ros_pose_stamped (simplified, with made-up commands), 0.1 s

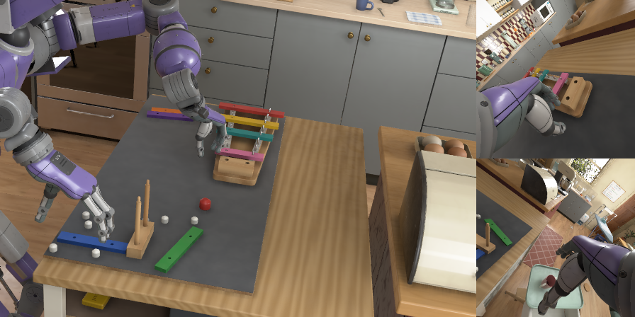R 388 -434 1097, 0 0 -100, 100 0 0, 96, tips 15 -12 123, 21 106 124, 4 106 125, -13 107 122. L 527 155 966, -1 2 -100, -58 -81 -1, 36, tips 15 -21 125, 24 -73 126, 7 -72 126, -10 -40 66. Base. Camera 723 -1346 1767, -7 88 -48, 98 14 12
right_pose: {position: {x: 0.3878, y: -0.4336, z: 1.0971}, orientation: {x: -0.707, y: -0.707, z: 0.000, w: 0.000}}
right_gripper: {position: 0.0960}
right_thumb: {thumb_x: 0.0149, thumb_y: -0.0120, thumb_z: 0.1231}
right_index: {index_x: 0.0211, index_y: 0.1056, index_z: 0.1242}
right_middle: {middle_x: 0.0039, middle_y: 0.1063, middle_z: 0.1253}
right_ring: {ring_x: -0.0126, ring_y: 0.1067, ring_z: 0.1216}
left_pose: {position: {x: 0.5268, y: 0.1552, z: 0.9656}, orientation: {x: -0.952, y: 0.305, z: 0.008, w: 0.007}}
left_gripper: {position: 0.0357}
left_thumb: {thumb_x: 0.0149, thumb_y: -0.0215, thumb_z: 0.1247}
left_index: {index_x: 0.0242, index_y: -0.0725, index_z: 0.1255}
left_middle: {middle_x: 0.0068, middle_y: -0.0718, middle_z: 0.1259}
left_ring: {ring_x: -0.0098, ring_y: -0.0400, ring_z: 0.0657}
base: {forward: 0.0000, left: 0.0000, turn_left: 0.000}

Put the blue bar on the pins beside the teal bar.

right_pose: {position: {x: 0.3878, y: -0.4335, z: 1.0971}, orientation: {x: -0.707, y: -0.707, z: 0.000, w: 0.000}}
left_pose: {position: {x: 0.5071, y: 0.1355, z: 0.9657}, orientation: {x: -0.924, y: 0.383, z: 0.008, w: 0.004}}
left_thumb: {thumb_x: 0.0150, thumb_y: -0.0219, thumb_z: 0.1247}
left_index: {index_x: 0.0242, index_y: -0.0726, index_z: 0.1255}
left_middle: {middle_x: 0.0068, middle_y: -0.0714, middle_z: 0.1258}
left_ring: {ring_x: -0.0098, ring_y: -0.0403, ring_z: 0.0651}
base: {forward: 0.0000, left: 0.0001, turn_left: 0.000}
